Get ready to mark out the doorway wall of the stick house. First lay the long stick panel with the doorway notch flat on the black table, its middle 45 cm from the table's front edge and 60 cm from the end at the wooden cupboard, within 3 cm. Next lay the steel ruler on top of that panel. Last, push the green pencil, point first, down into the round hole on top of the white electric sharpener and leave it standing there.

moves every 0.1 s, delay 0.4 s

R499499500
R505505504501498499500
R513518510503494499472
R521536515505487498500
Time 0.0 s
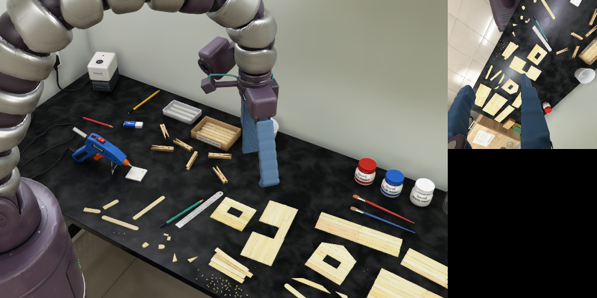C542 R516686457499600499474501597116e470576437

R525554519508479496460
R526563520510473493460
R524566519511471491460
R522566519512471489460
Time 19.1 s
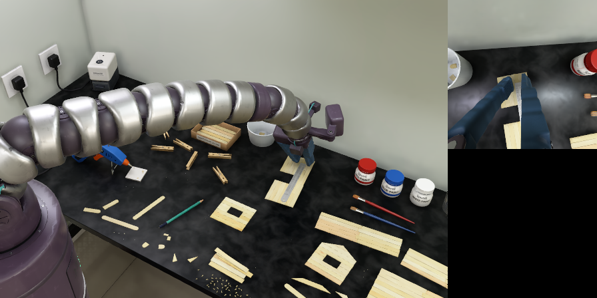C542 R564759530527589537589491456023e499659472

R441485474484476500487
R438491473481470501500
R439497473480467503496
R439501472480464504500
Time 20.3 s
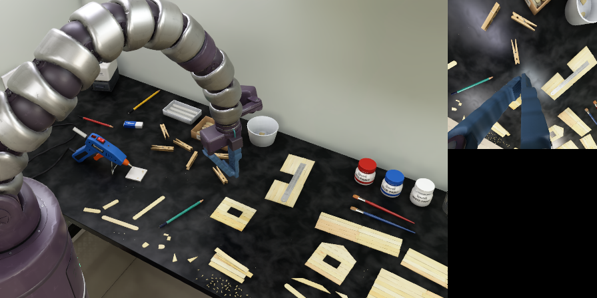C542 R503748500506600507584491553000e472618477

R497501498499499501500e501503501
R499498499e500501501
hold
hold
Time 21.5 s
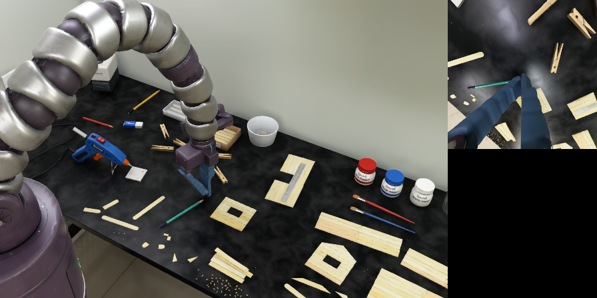C542 R486760494500600499575501566000e466626483

hold
R499500498
R497498496
R490498490
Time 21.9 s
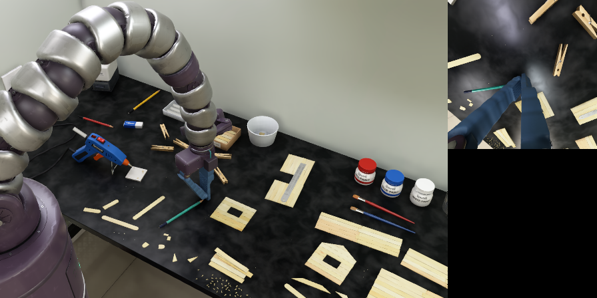C542 R486764494500600500575500566000e467629483

R483498485
R480498484
R480498483
R481498483
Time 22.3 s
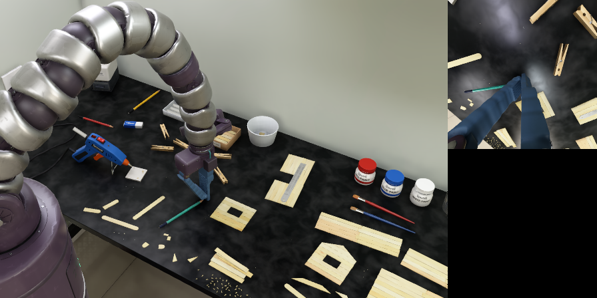C542 R485763493500600500575500566000e467629483

R481498483
R484499486
R490498491
R494498494
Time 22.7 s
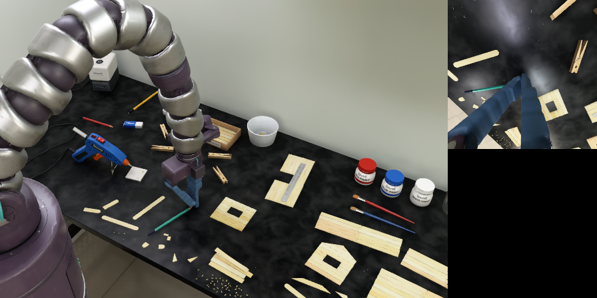C542 R477763486500600501575499566000e465626480

R498498497
hold
hold
hold
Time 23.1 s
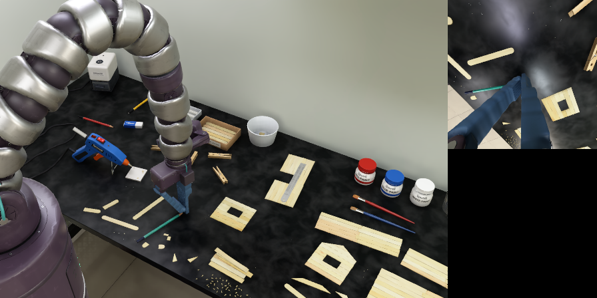C542 R471763481500600501575499566000e464625477

hold
hold
hold
R494498495
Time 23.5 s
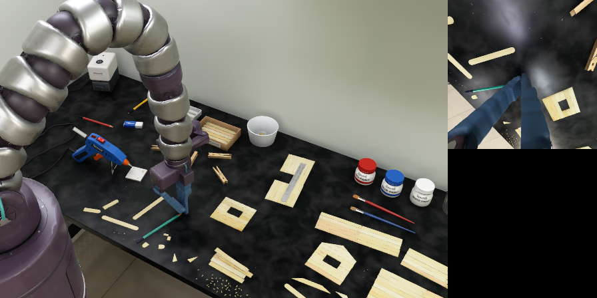C542 R471763481500600500575500566000e464625477

R489498490
R484498485
R481499481
R476500478
